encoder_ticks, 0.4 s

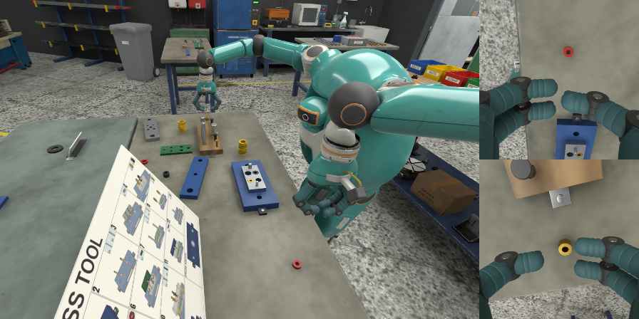R joints 73 80 -64 94 93 -83 40, 478 -389 62, -1 0 -100, 99 -17 -1, 26, tips 0 -22 129, 12 21 131, -12 21 131. L joints 94 116 -78 125 -71 85 29, 311 420 178, 0 -1 -100, 100 0 0, 3, tips 0 11 129, 12 -10 131, -12 -10 131. Torso joints 472. Base. Camera 552 735 553, -17 -80 -57, -98 19 3
2881,2961,1318,3115,3103,1099,2504,26,0,-22,129,12,21,131,-12,21,131,3121,3365,1157,3467,1239,3021,2383,3,0,11,129,12,-10,131,-12,-10,131,472,0,0,2048

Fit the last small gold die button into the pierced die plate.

2861,2964,1313,3083,3095,1121,2467,27,0,-23,130,12,21,131,-12,21,131,3123,3366,1159,3468,1240,3022,2383,3,0,11,129,12,-9,131,-12,-10,131,471,0,0,2048
